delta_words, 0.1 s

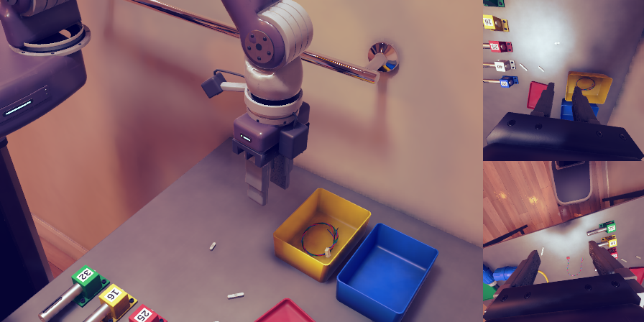R -348 463 373, 0 100 0, 68 0 73, 94. L 39 486 535, 0 100 -1, 69 1 73, 36. Base. Camera 648, 0 64 77, 100 0 0

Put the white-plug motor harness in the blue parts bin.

R right 0 L right 38 down 30 away 7 tipright 1 close 4 B500500500
